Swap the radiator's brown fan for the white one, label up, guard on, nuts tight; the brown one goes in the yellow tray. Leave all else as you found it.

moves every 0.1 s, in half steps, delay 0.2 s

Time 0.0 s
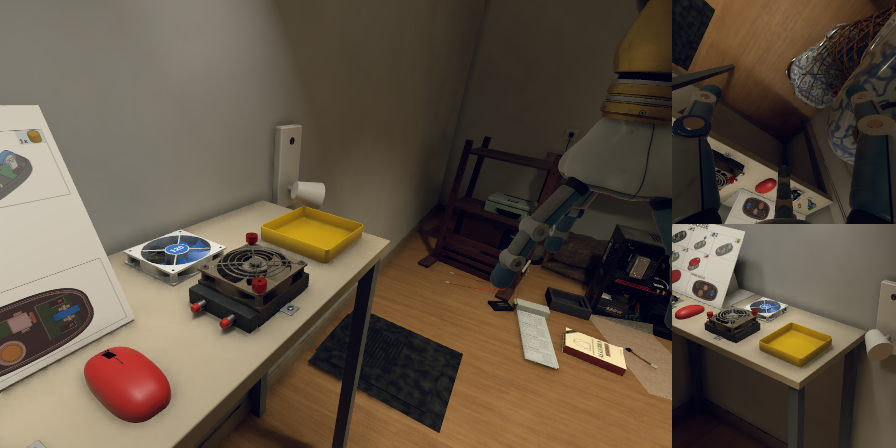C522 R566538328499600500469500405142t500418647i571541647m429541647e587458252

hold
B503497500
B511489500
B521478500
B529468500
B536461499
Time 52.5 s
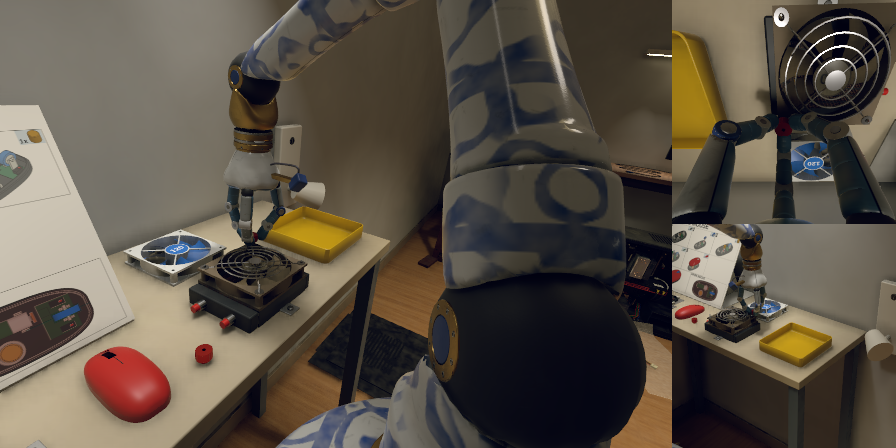C522 R472567392500600500427500432014t500485646i512508646m487508646e528468345

R497498501500382500500e527520526
R497498501500382500500
R498498499500390500500t500507497i491495495m510494495
R496496498500432500500t500502499i497498498m503498498
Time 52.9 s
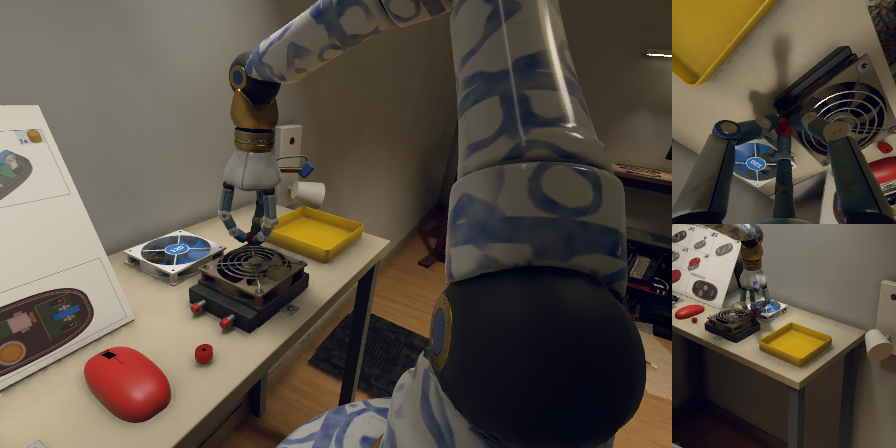C522 R473567392500600500508500400014t500485646i512508646m487508646e534472350

R496496498500476500500t500499500i501500500m499500500
Rt500499500i501501500m499501500
R498498499500500500500t500498500i501500500m498501500
Rt500498500i501501500m498501500
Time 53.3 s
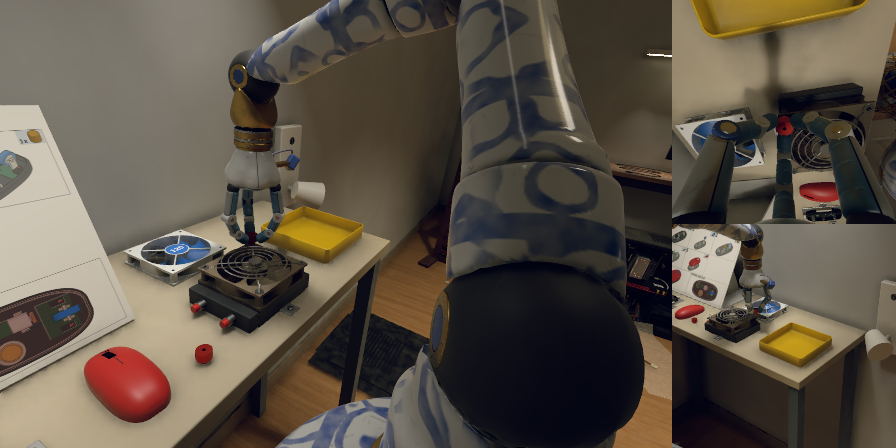C522 R472566392500600500537500407018t500483646i515509647m486508646e535473352

Rt500497500i501501499m497502500
Rt500499500i501501499m498501500
R500500500500520500500
R500498500500564500500
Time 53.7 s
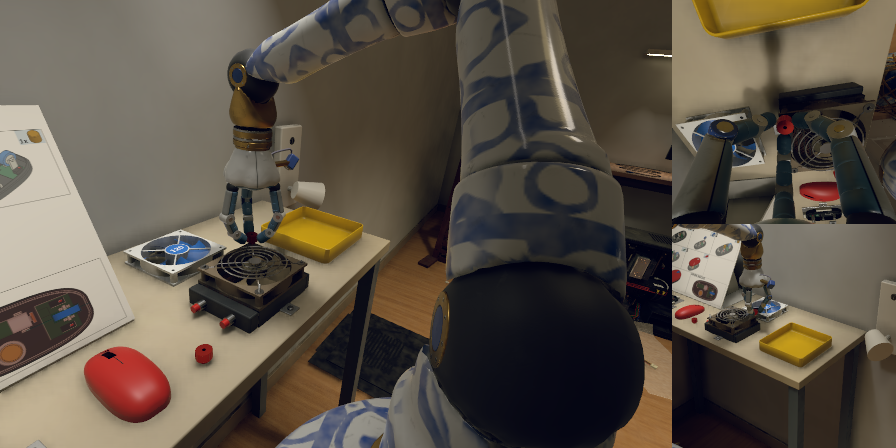C522 R472566392500600500537500407023t500480646i516510646m483510646e535473352

R500498500500602500500t500499500i501500500m499501500e481482480
R502498501500618500500i502500500
R502500501500618500500t500498500m499501500
R500498500500618500500
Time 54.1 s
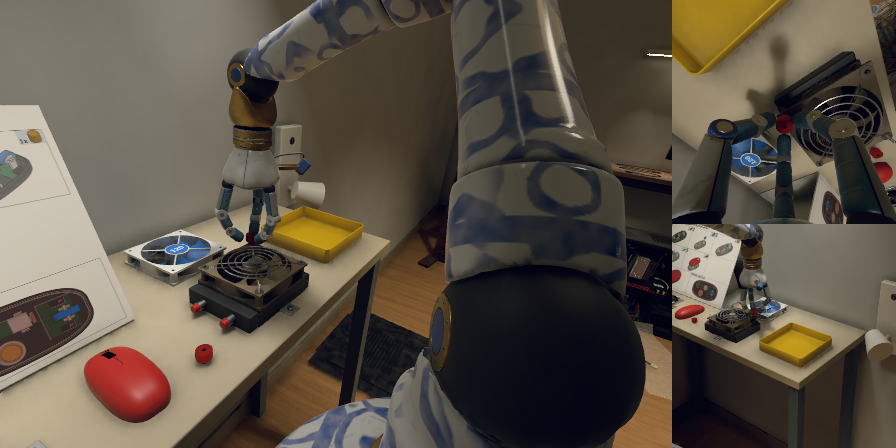C522 R472566392500600500473500404025t500480646i517511646m483510646e531470348

R501498498500618500500m499500500
R500500500502620501500
R500500500500620500500e479490483
R500500500500618500500
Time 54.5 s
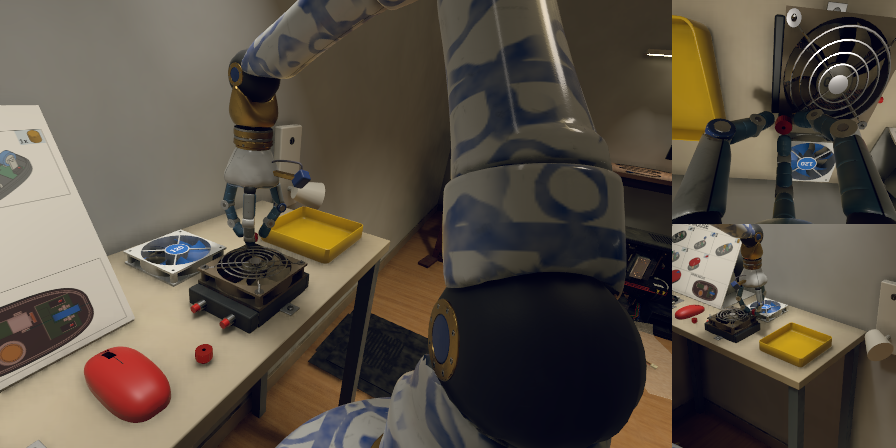C522 R472566392500600500408500461027t500479646i518511646m482511646e525466343

R502500501500618500500
R501500498500618500500
R500498500500618500500
R500498500502620501500e484496486
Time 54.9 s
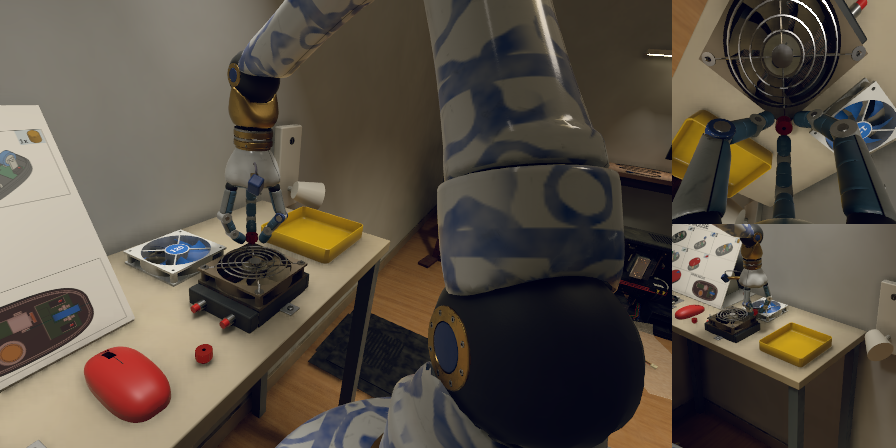C522 R472566392500600500412500547027t500479646i519511646m481511646e520464339

R500500500502618501500
R502500501500620500500
R500498500500618500500
R500500500502618501500
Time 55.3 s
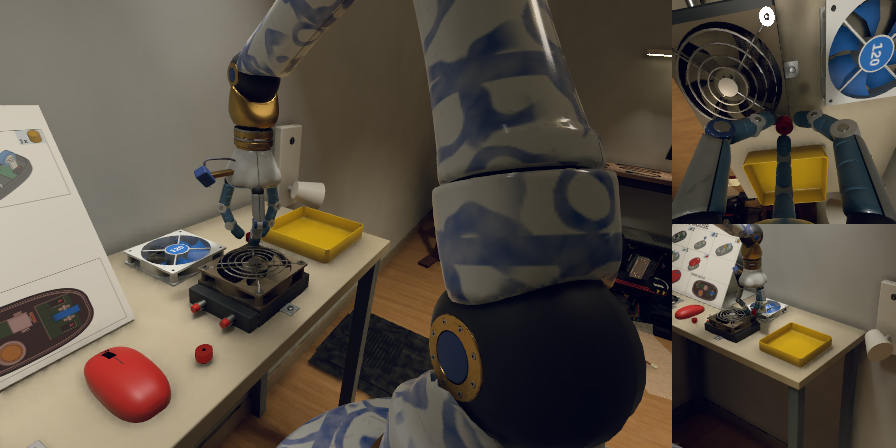C522 R472566392500600500482500598027t500479646i519511646m481511646e516464336

R500500500502618501500
R500500500500616500500
R502500501500618500500e486498491
R501502498502620501500
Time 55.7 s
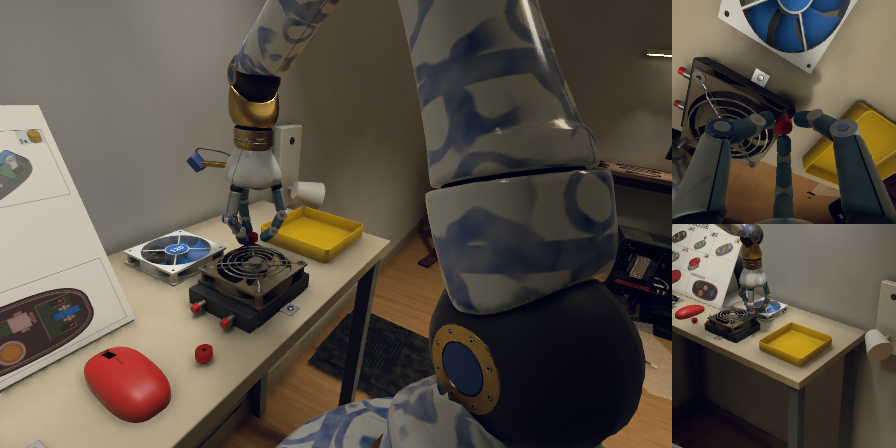C522 R472566392500600500565500576027t500479646i519511646m481511646e511463333

R501502498502620501500t500503500i497498500m503498500
R500502500502620501500t500504500i492496500m504498500
R500500500500600500500i497498500m504498500
R500500500500554500500t500504500i496498500m504498500
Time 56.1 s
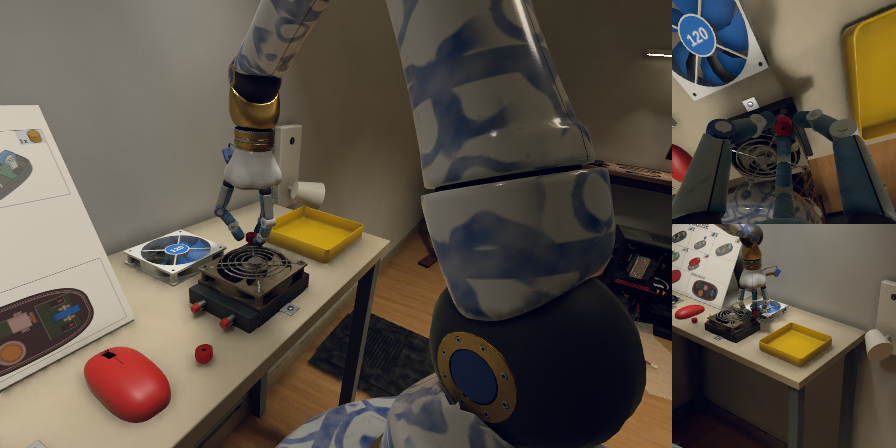C522 R472566392500600500600500496022t500481646i516509646m483509646e508463331

R500500500500516500500t500499500i497498500m504498500
Rt500501499i498499499m502499499
Rt500505497i494497496m507496496
R500500500500480500500t500510496i489494493m511494493
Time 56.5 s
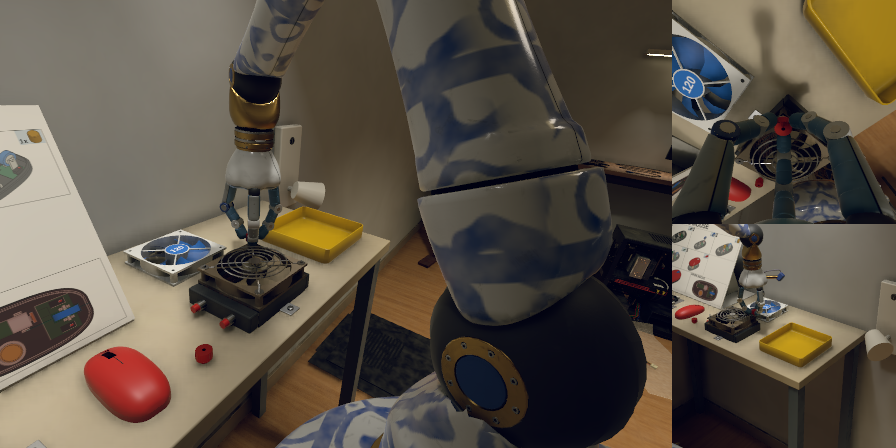C522 R472566392499600500596501472017t500482646i513507647m486508647e506463330

R500500500500434500500t500510496i488493493m512493493
R500498500500396500500e521500512
R500498500500384500500
R500498500500382500500
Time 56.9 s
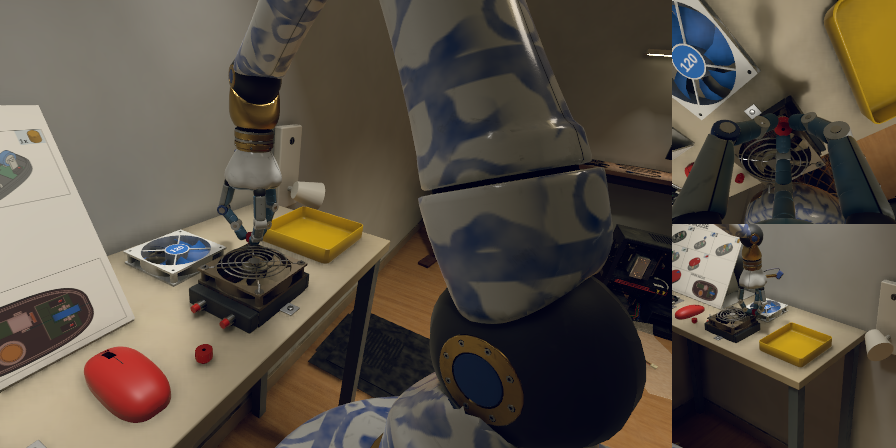C522 R472567392500600500599500515014t500484645i512507645m487507646e508463331

R500498500500382500500m512495493
R500498500498380499500
R500498500499380497500e524502516
R500498500500382500500
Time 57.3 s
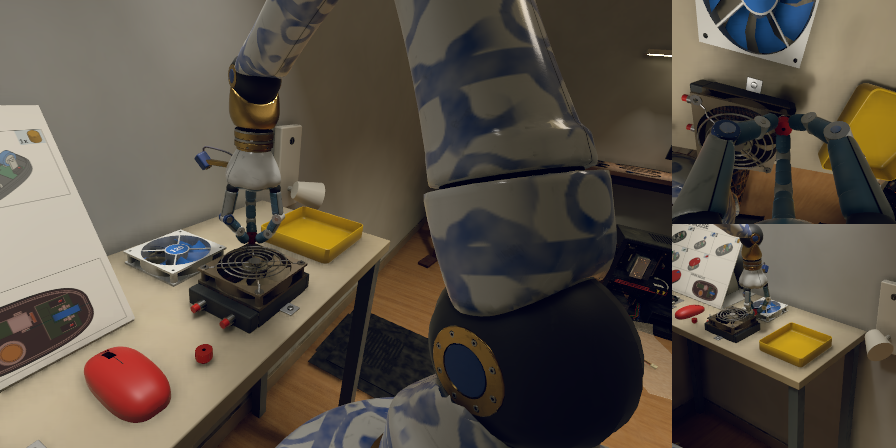C522 R472566392500600500550500587014t500484645i512508646m487507646e512463334

R501498498500382500500
R501498498498382499500
R500498500498382499500
R500498500500380500500
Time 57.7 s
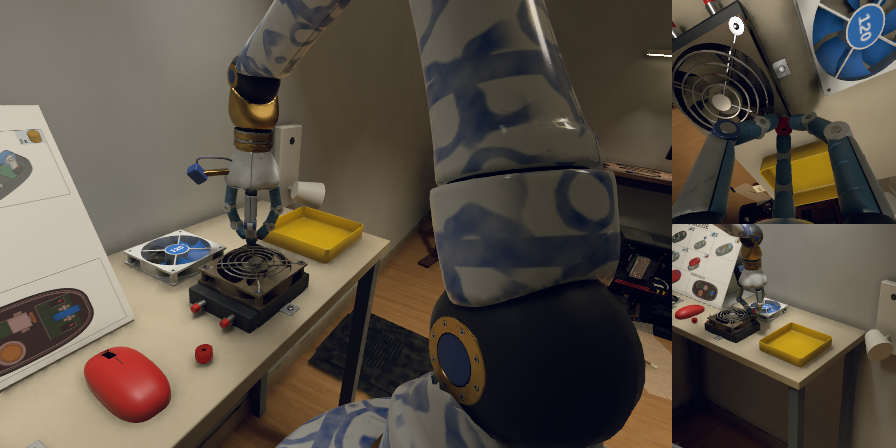C522 R472566392500600500464500593014t500485645i512508646m487507645e517464337

R501498498500382500500i489491494m513495494
R500498500498380499500e526508519
R500498500498382499500
R500498500500380500500
